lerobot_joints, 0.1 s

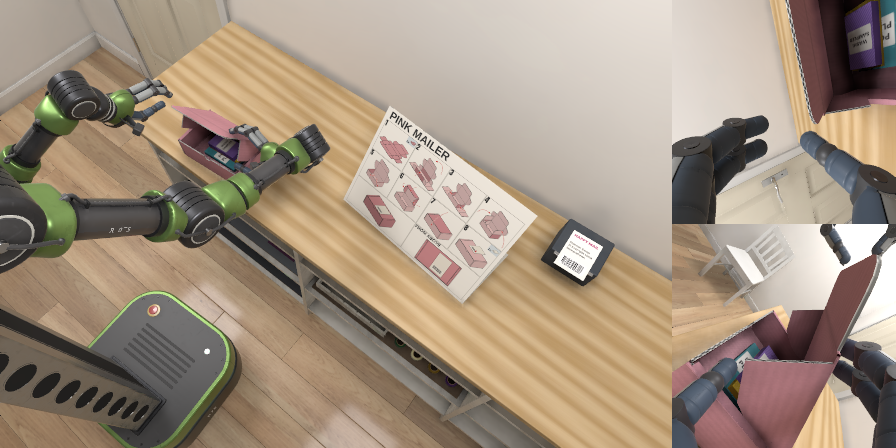R joints 7 31 49 35 -109 -86, 573 -92 123, -11 97 -21, 45 24 86, 83, tips 0 -50 145, 12 50 147, -12 50 147. L joints -28 -6 129 -19 -103 4, 523 80 252, 89 -10 -44, -39 32 -86, 28, tips 0 23 146, 12 -22 147, -12 -22 146. Torso joints 728. Base. Camera 104 -732 1117, 38 27 -88, 57 -82 0
{"right_j1.pos": 7.4, "right_j2.pos": 30.9, "right_j3.pos": 49.1, "right_j4.pos": 34.7, "right_j5.pos": -108.6, "right_j6.pos": -85.6, "right_grip.pos": 66, "right_thumb_x.pos": 0.0, "right_thumb_y.pos": -50.4, "right_thumb_z.pos": 145.5, "right_index_x.pos": 11.5, "right_index_y.pos": 50.0, "right_index_z.pos": 146.8, "right_middle_x.pos": -11.5, "right_middle_y.pos": 49.9, "right_middle_z.pos": 146.7, "left_j1.pos": -27.8, "left_j2.pos": -5.7, "left_j3.pos": 129.4, "left_j4.pos": -19.1, "left_j5.pos": -103.2, "left_j6.pos": 3.5, "left_grip.pos": 22, "left_thumb_x.pos": 0.0, "left_thumb_y.pos": 23.0, "left_thumb_z.pos": 145.7, "left_index_x.pos": 11.5, "left_index_y.pos": -21.8, "left_index_z.pos": 146.7, "left_middle_x.pos": -11.5, "left_middle_y.pos": -21.5, "left_middle_z.pos": 146.4, "t1.pos": 727.7, "forward.pos": 0.0, "left.pos": 0.0, "turn_left.pos": 0.0}

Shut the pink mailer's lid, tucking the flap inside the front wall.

{"right_j1.pos": 7.6, "right_j2.pos": 30.9, "right_j3.pos": 47.7, "right_j4.pos": 34.7, "right_j5.pos": -107.1, "right_j6.pos": -87.1, "right_grip.pos": 81, "right_thumb_x.pos": 0.0, "right_thumb_y.pos": -69.9, "right_thumb_z.pos": 141.6, "right_index_x.pos": 11.5, "right_index_y.pos": 48.6, "right_index_z.pos": 147.0, "right_middle_x.pos": -11.5, "right_middle_y.pos": 50.2, "right_middle_z.pos": 146.7, "left_j1.pos": -35.9, "left_j2.pos": 3.4, "left_j3.pos": 123.1, "left_j4.pos": -14.9, "left_j5.pos": -106.3, "left_j6.pos": 28.7, "left_grip.pos": 22, "left_thumb_x.pos": 0.0, "left_thumb_y.pos": 23.0, "left_thumb_z.pos": 145.7, "left_index_x.pos": 11.5, "left_index_y.pos": -21.5, "left_index_z.pos": 146.6, "left_middle_x.pos": -11.5, "left_middle_y.pos": -21.4, "left_middle_z.pos": 146.3, "t1.pos": 726.9, "forward.pos": 0.2, "left.pos": -0.1, "turn_left.pos": 0.0}
